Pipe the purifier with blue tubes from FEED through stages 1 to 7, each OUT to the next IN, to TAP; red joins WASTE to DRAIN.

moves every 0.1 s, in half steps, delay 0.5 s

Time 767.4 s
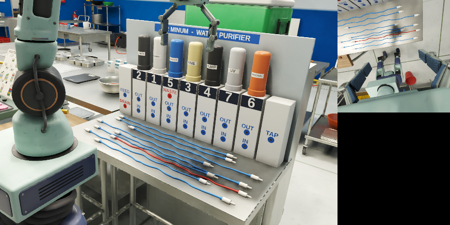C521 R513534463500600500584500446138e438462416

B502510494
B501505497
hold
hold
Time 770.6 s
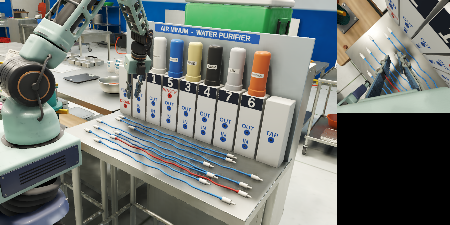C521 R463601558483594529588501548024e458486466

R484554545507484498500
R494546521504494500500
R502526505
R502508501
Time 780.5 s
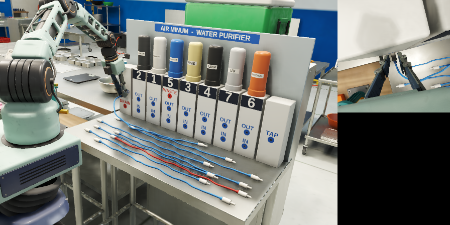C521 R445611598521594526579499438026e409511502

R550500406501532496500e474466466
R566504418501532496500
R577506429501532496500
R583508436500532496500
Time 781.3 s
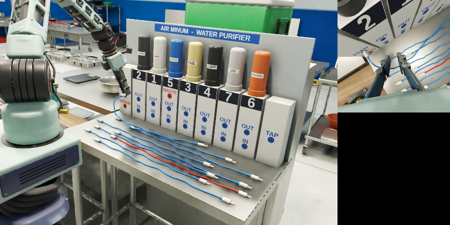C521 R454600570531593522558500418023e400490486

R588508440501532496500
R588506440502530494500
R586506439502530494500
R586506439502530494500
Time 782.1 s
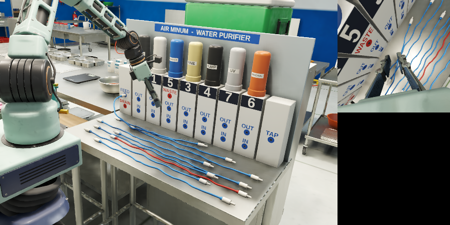C521 R493603541544590506512501401023e408491488

R581556474502532494500
R573570488502530494500
R562574496502526494500
R537566499503516497500
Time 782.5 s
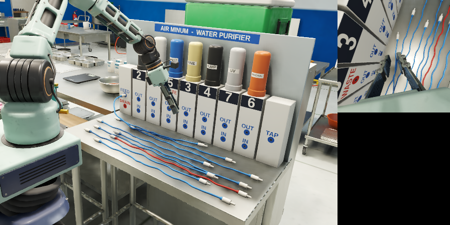C521 R512605528546589497489503401023e417495492

R517552500503506499500
R504528500501502498500
hold
hold
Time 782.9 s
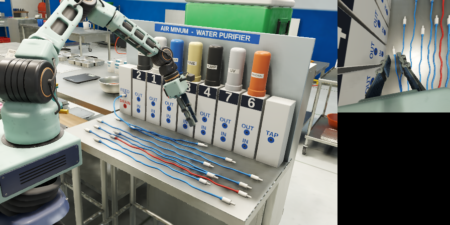C521 R530616522548587487465505406023e428509500

hold
R500516500
R502532501
R503536499
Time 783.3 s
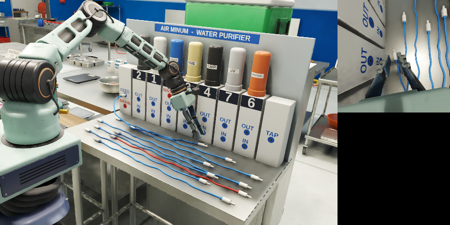C521 R535627522547587484458507410023e434520504

R503528497
R503524497
R504520500
R503512499
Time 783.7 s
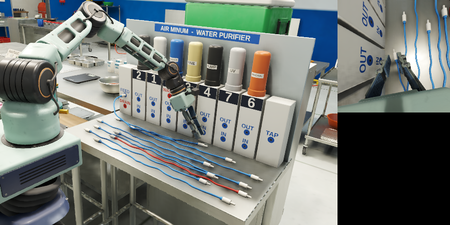C521 R535629522548586484458507410023e433521504

R500504500
hold
R500500500500498500477
R500500500
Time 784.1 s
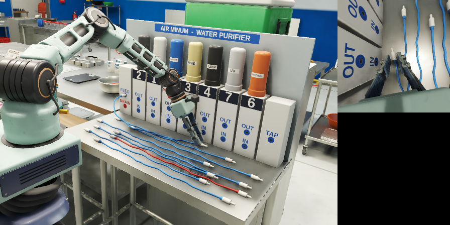C521 R536636521548586484458507410023e435525506

hold
hold
hold
hold
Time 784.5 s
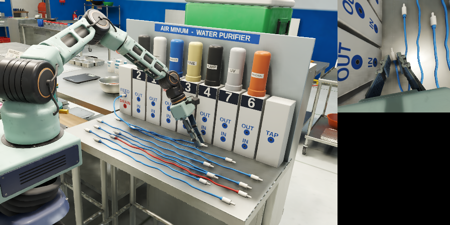C521 R536637521548586484458507410023e436526506

hold
hold
R491474490500490500500
R482448480500480500500
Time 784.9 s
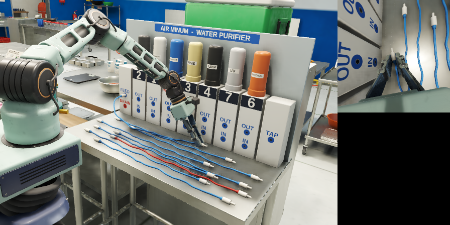C521 R536637521548586485459507409014e436526506

R471428480498472499500
R462420487498468499500
R451416500497464501500
R441416507496464500500
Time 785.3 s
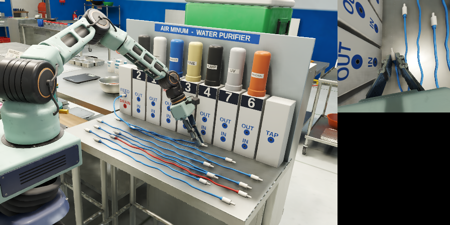C521 R536637521548586485460507409013e436526506

R435424518496464500500
R432432525496462499500
R431446533497462501500
R428460541497464501500
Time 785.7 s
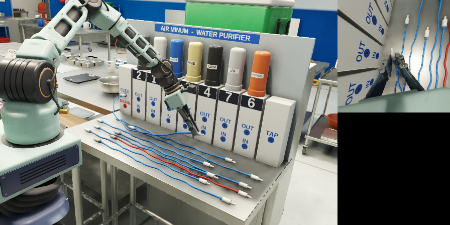C521 R529621518551586496481507402013e431507499

R423478549497464501500
R420490557498462499500
R420496561498462499500
R419502565498462499500
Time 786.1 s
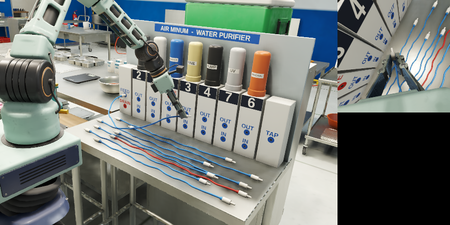C521 R515605522551585509510504401013e422488486

R425514565497462501500
R434526565497462501500
R449542566500462500500
R457554567500462500500
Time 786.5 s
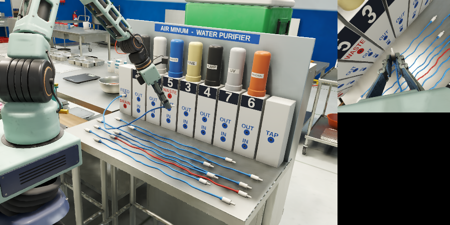C521 R500600531548586519533503406013e416481478

R470562561499464502500
R482560551499470502500
R494554538500482500500
R504548529
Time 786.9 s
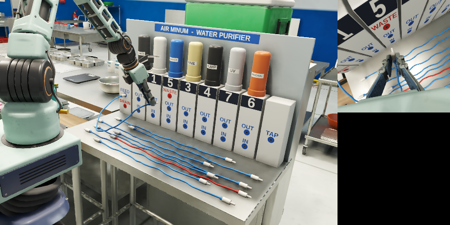C521 R482604547540586532561501421013e414480477

R508544523
R512540518
R509524510
hold
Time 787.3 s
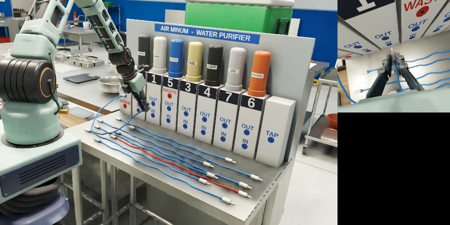C521 R476617560531587539578500438013e424487484

hold
hold
hold
R505502504499496502500
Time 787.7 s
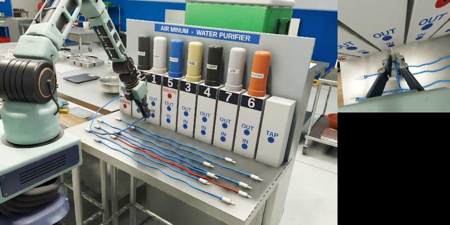C521 R478626564531587539579500439013e427495491

R508504507
R508506507499496502500
R504506506
R504504506
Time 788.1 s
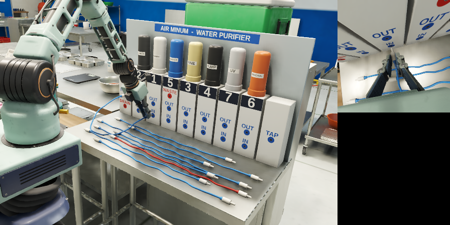C521 R478626564531586540579500439013e428496491

R502504505
R502502505
R504498506
R505498508
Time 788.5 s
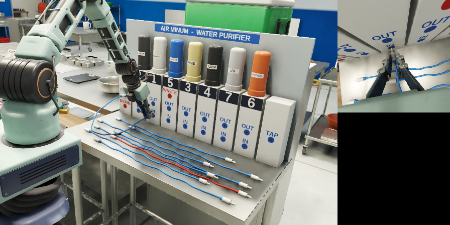C521 R480627566529587540580500441013e431496491

R507498509501500498500
R508498512
R510498513
R510498513
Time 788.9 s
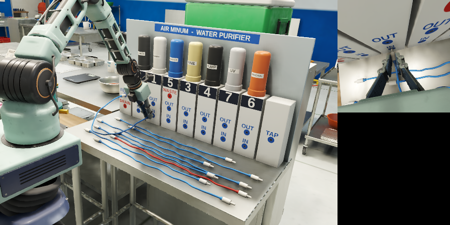C521 R480628567529587540580500441013e432497492

hold
hold
R512496513505500498500
R518494520508500497500
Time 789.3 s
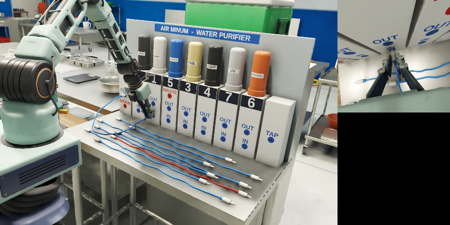C521 R481628567529587539580500441013e432498492

R522494526508502495500
R526492532508502495500
R531490536509500493500
R531488536511500494500
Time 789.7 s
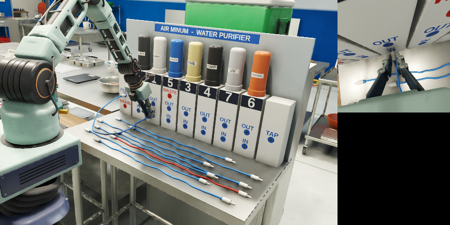C521 R481628568529587539581500441013e432498492

R531488536
R529488535
R524490527508500495500
R514494518506500496500
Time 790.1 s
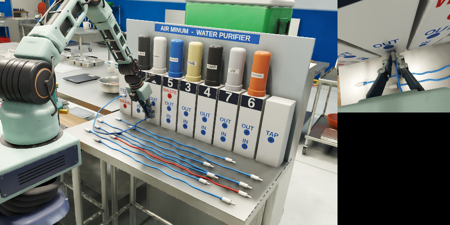C521 R482628569529587540580500440013e433499493

R507496509503500497500
R502498501501500498500
R500500500
R502500501500500500500
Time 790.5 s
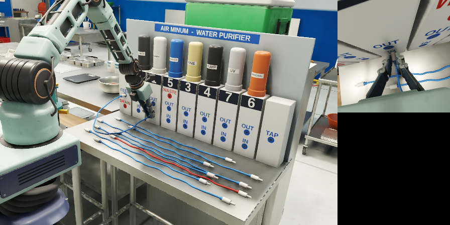C521 R482628569529587540580500440013e433500493

hold
hold
R500500500500500500513
hold
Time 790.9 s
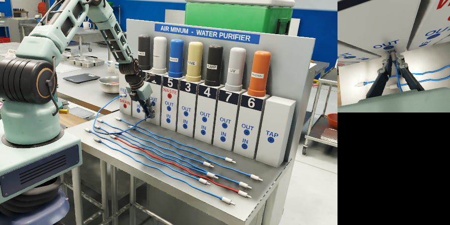C521 R482628569529587539580500440013e433499493

hold
hold
R499496497
R495476492
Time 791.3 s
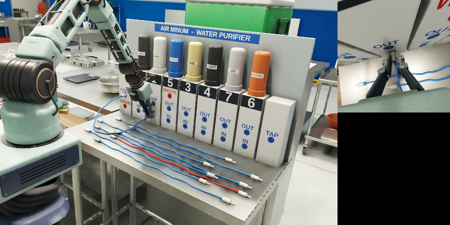C521 R482628569529587539580500440014e433499493

R487452484500498500496
R481442482500496500500
R478448481500490500500
R477458482498478499500
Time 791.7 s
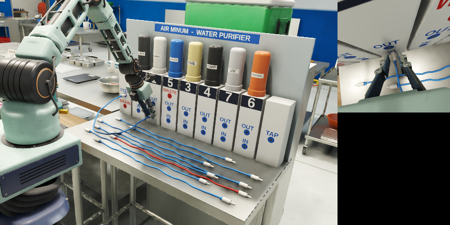C521 R482628569529587539580500440026e433499493

R480464486498468499500
R479468488497462501500
R476470489496460500500
R475470488496460499500
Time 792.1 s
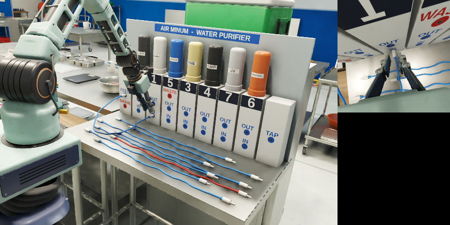C521 R479618566528587540582500442022e431492488

R473474492498460499500
R475478497497460501500
R477480499497460501500
R475482503497462501500
